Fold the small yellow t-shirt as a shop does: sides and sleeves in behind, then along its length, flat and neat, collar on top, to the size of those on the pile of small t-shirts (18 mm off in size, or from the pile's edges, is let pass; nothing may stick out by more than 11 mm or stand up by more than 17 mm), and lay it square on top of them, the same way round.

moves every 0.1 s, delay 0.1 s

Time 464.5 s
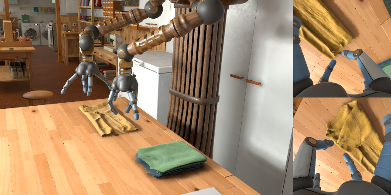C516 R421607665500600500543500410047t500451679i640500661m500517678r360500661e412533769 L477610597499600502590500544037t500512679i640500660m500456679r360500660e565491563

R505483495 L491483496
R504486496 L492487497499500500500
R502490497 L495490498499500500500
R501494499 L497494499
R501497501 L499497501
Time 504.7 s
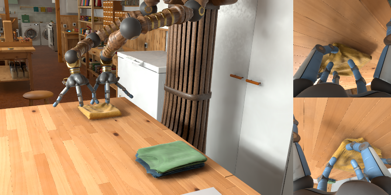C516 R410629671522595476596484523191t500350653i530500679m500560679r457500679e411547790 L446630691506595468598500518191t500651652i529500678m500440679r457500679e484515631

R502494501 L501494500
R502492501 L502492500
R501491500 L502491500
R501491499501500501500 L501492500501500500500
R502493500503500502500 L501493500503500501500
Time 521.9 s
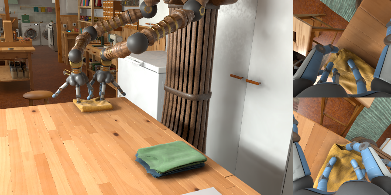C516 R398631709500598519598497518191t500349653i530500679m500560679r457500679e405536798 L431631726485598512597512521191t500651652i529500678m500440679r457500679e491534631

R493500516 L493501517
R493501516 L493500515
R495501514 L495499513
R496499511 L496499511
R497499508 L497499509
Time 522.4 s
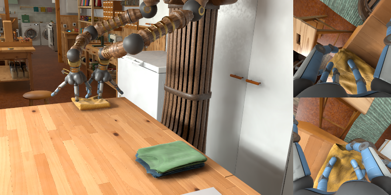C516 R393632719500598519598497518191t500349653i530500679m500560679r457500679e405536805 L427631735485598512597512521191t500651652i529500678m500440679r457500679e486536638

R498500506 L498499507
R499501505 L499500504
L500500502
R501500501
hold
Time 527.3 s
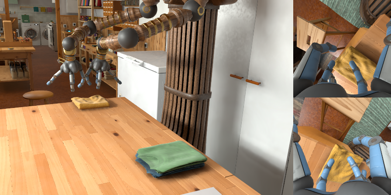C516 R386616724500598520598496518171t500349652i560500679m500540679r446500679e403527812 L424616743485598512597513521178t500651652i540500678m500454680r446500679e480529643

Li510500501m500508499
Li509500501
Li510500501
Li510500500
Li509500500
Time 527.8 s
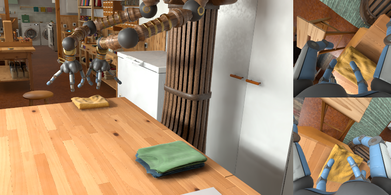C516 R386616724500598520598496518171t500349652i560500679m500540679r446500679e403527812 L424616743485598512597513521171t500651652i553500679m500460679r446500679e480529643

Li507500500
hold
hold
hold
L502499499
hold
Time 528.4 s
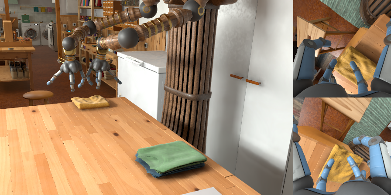C516 R386616724500598520598496518171t500349652i560500679m500540679r446500679e403527812 L424616743485598512597513521171t500651652i559500679m500460679r446500679e480529642

hold
hold
R501499500 L501498501500499500500
R500498502499500499500 L500498502499499500500
R498496504497501497500 L500497504497498500500
R497495506496501496500 L499495507495497500500
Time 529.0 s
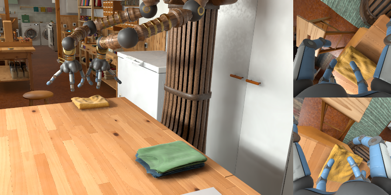C516 R385615726503599517598494518171t500349652i560500679m500540679r446500679e403527814 L424615744485598509597513523171t500651652i559500679m500460679r446500679e479528644

R495494508495501495500 L498494510493497500500
R495493509495501494500 L497493511492496500500
R494493510494502493500 L496492512491495500500
R494493510493502493500 L495493512490494500500
R494493511493502492500e505503517 L496494512490494500500
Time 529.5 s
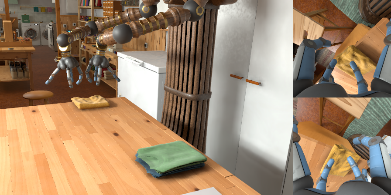C516 R382612730514599507597485517171t500349652i560500679m500540679r446500679e405529823 L421612749485599493595516528171t500651652i559500679m500460679r446500679e471524659

R494494511493502492500e505503515 L497494512490494500500e485489537
R495496509493502493500 L496495511490493500500
R495497509493502494500 L496497510491492500500
R496498509493501495500 L496499509493491500500
R497498510493501496500 L496498509494491501500
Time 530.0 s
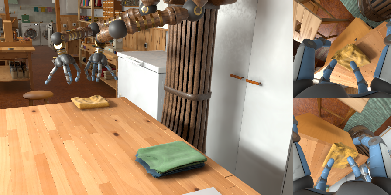C516 R379610735527596493595475517171t500349652i560500679m500540679r446500679e409532832 L418610754489596475590521538171t500651652i559500679m500460679r446500679e465520678

R497499510493501496500 L496498509493490502500
R498499510494501496500 L496499509493489502500
R499499510494501496500 L496499509494489501500
R499499509493501497500 L496499507494490501500e498498531
R499499508494501497500 L496500506494491502500
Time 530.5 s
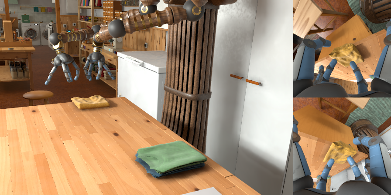C516 R377610741534592479593470519171t500349652i560500679m500540679r446500679e414537839 L415609759494591460579529554171t500651652i559500679m500460679r446500679e463520694

R500499507495501497500 L497499506494492502500
R500499506496500497500 L498499505496493501500
R501499504496500498500 L499499503497494501500
R502500503 L500500501498496501500
R502500502499500499500 L500500500
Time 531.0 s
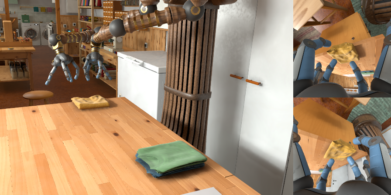C516 R377609743537589473592467520171t500349652i560500679m500540679r446500679e417540843 L414609761497589454573533560171t500651652i559500679m500460679r446500679e463520704

L501499500499499500500
hold
hold
hold
hold
R502499499 L502500498 B500499500
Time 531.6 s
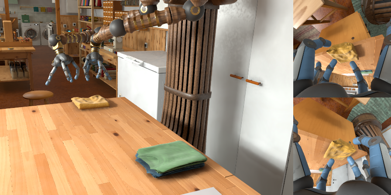C516 R377610743538588473592467521171t500349652i560500679m500540679r446500679e417540843 L413609761498588453572534560171t500651652i559500679m500460679r446500679e463520705

R502499498 B500498500
R503499497 L503499497 B500497500
R503499496e497498497 L504499496 B500496500
R504499495e497498497 L504499495 B500495500
R504499495e498500496 L504499495 B499494500
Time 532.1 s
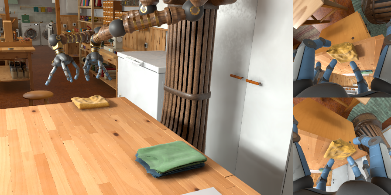C516 R377609743538588473592467521171t500349652i560500679m500540679r446500679e415540844 L413609761498588453572534560171t500651652i559500679m500460679r446500679e462521704

R505499494e499501495 L504499494 B499493500
R506499493e498501494 L505500493 B500492500
R506499492 L506500492 B500492500
R506500491 L506500491 B500491500
R507499490 L506499490 B499490500
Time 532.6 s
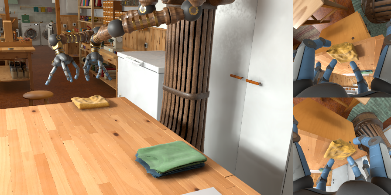C516 R377609743538588473592466521171t500349652i560500679m500540679r446500679e413540846 L413609761498588453572534560171t500651652i559500679m500460679r446500679e460521703

R507499490 L507499490e500498491 B499489500
R507499490 L507499490e500497490 B499488500
R507499490 L507499490 B500488500
R507500489 L508500489500500500500 B500487500
R508499487 L508500487 B500486499
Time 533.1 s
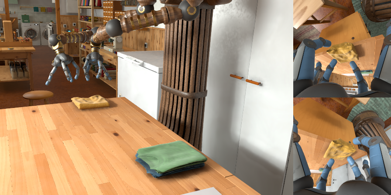C516 R377609743538588473592467521171t500349652i560500679m500540679r446500679e409541848 L414609761497588453572534560171t500651652i559500679m500460679r446500679e457521702

R509499486 L508499486 B499486500
R509499487 L509499487 B499486500
R509499487e496500491 L510499486 B499485500
R509499486e496499491 L509500486e501499486 B499484500
R509499486 L508500486e501498488 B499484500
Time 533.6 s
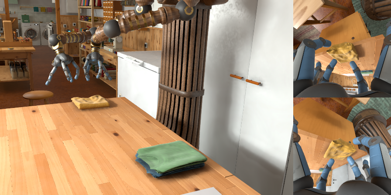C516 R377609743538588473592467521171t500349652i560500679m500540679r446500679e404542852 L414609761497588453572534560171t500651652i559500679m500460679r446500679e454521700

R509499486 L509499485e502499486 B500483500
R509500485 L510499485 B500483500
R510500484 L509499484 B499483500
R510499485 L510500485 B499483500
R510498485 L511499485 B499483500
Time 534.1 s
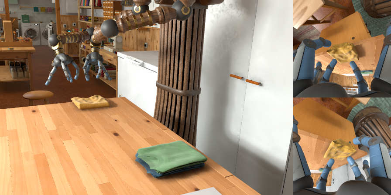C516 R377609743538588473592467521171t500349652i560500679m500540679r446500679e398543855 L414609761497588453572534560171t500651652i559500679m500460679r446500679e451521699

R510499485 L510499485 B499483500
R510500485 L509500484e503498486 B499483500
R510499485 L509500485 B499483500
R510499485e497499488 L509499485 B499483500
R509499485e497499488 L510499485 B500483500
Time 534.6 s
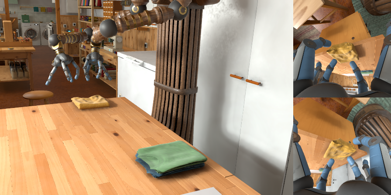C516 R378609743538588473592466521171t500349652i560500679m500540679r446500679e393543857 L414609761497588453572534560171t500651652i559500679m500460679r446500679e449521699

R509499485e497500488 L510500485 B500483500
R510500485e498501488 L509500485 B499484500
R509499486 L509499486 B499484500
R510499486 L509499486 B499484500
R509499487 L509500487 B499485500
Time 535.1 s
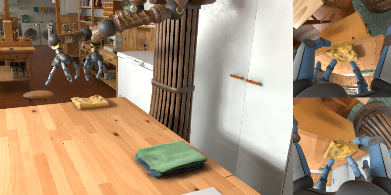C516 R377609743538588473592467521171t500349652i560500679m500540679r446500679e387543860 L414609761497588453572534560171t500651652i559500679m500460679r446500679e448521698

R508499487 L508500487 B499486500
R508499487 L508499487 B500486499
R508500487 L508499487e504497489 B500486500
R507499489 L507500489e503496491 B500487500
R507499489 L507500490 B499488500
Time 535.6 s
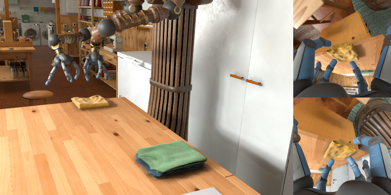C516 R377609743538588473592466520171t500349652i560500679m500540679r446500679e383544861 L413609761497588453572534560171t500651652i559500679m500460679r446500679e447520698

R507499490 L508499490 B499489500
R507499491 L508499490 B499489500
R507499491 L507499490 B500490500
R506500492e498498492 L505500491 B500491500
R505500493 L504500493 B500492500
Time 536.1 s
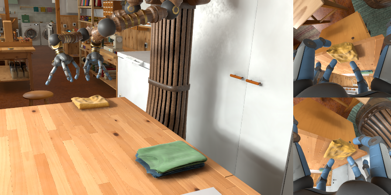C516 R377609743538588473592467520171t500349652i560500679m500540679r446500679e380544862 L414609761498588453572534560171t500651652i559500679m500460679r446500679e446520698

R504500493 L505500494 B499492500
R505499494 L505499494 B499493500
R505499495 L504499495 B500494500
R504499496 L504499496 B500495500
R503500496 L503500496 B500496500
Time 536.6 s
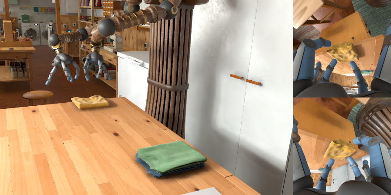C516 R377609743538588473592467521171t500349652i560500679m500540679r446500679e378544863 L414609761498588453572534560171t500651652i559500679m500460679r446500679e446520699

L502500497
R502499498 B500499500
L502500499
hold
hold
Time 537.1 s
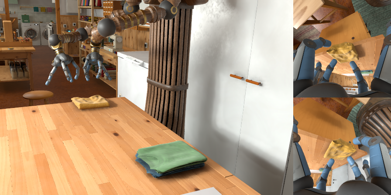C516 R377609743538588473592467521171t500349652i560500679m500540679r446500679e377544863 L414609761498588453572534560171t500651652i559500679m500460679r446500679e446520699

hold
R501501500 L501501500
R502506500e500506497 L501506500e500506499
R502513500e500514497 L502513499e500514499
R502520499e500520497 L502520499e501521499
R501525499e501523496 L501525499e501524500
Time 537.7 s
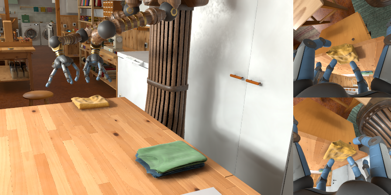C516 R377615743538588473592467520171t500349652i560500679m500540679r446500679e378549863 L414615761498588453572534560171t500651652i559500679m500460679r446500679e446525699

R501524500e501523497 L501525500e500523501
R501521500e501522497 L501522500e500522500
R502519500e500520497 L502519500e500520499
R502519500e500520497 L502518499e500520499
R502519500e500520497 L501519499e500520499
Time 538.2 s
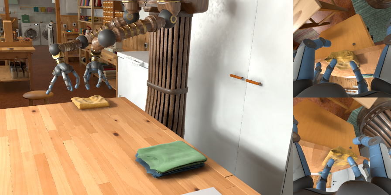C516 R377628743538588473592467521171t500349652i560500679m500540679r446500679e378561863 L414627761498588453572534560171t500651652i559500679m500460679r446500679e447537699

R501518500e500520497 L501519500e500520499
R501515500e499518497 L501516500e500518499
R501509500e498513498 L501509500e500513499
hold
hold
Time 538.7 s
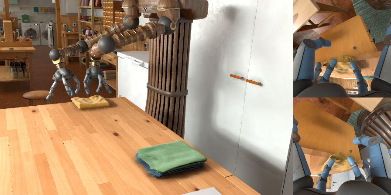C516 R377634743538588473592467521171t500349652i560500679m500540679r446500679e377569863 L413634761498588453572534560171t500651652i559500679m500460679r446500679e446545699

L502500500
R502501499
hold
Li514500501
hold
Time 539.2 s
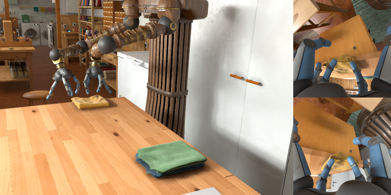C516 R377634743538588473592467520171t500349652i560500679m500540679r446500679e377569863 L413634761498588453572534560171t500651652i562500679m500460679r446500679e446545699

Li514500501
Li512500499
Li510500499
hold
hold
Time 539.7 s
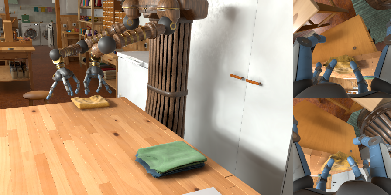C516 R377634743538588473592467521171t500349652i560500679m500540679r446500679e377569863 L414634761498588453572534560171t500651652i582500679m500460679r446500679e446545699

hold
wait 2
L502498498e498492499
L502495496e497486498
L503491493e497478495
L504488489e498470492
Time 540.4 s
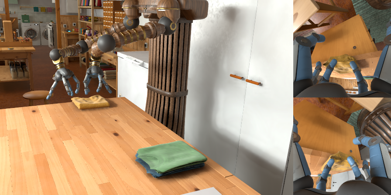C516 R377634743538588473592467521171t500349652i560500679m500540679r446500679e377569863 L414633760497588453572534560171t500651652i582500679m500460679r446500679e445539698

L505484484e500466490
L507483481e506473483
L508485478e511482479
L509489476
R501499500 L509494473
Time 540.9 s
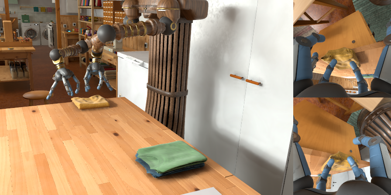C516 R377634743538588473592467521171t500349652i560500679m500540679r446500679e377569863 L417625749497588453572534560171t500651652i582500679m500460679r446500679e449526689

L510498471
L512501468e520494475
L513503466e521491475
L512504469
L510504475
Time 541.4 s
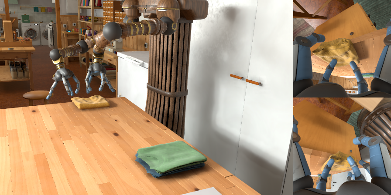C516 R377634743538588473592467520171t500349652i560500679m500540679r446500679e377569863 L422625733497588453572534560171t500651652i582500679m500460679r446500679e460523676

L507506485
L503508493
L501511498
L501512500
L502512500
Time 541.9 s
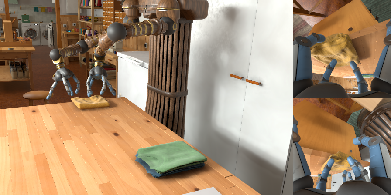C516 R377634743538588473592467520171t500349652i560500679m500540679r446500679e377569863 L424631727498588453572534560171t500651652i582500679m500460679r446500679e463526673

L502510500e499503501
L501507500e499502501
L501504500
hold
hold
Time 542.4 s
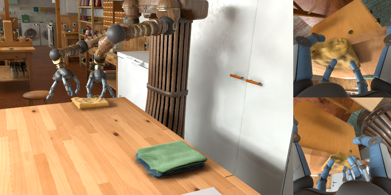C516 R377634743538588473592467520171t500349652i560500679m500540679r446500679e377569863 L424634727498588453572534560171t500651652i582500679m500460679r446500679e462527674

hold
L501500500
L501501500
L501503500
L501505501
L501505501
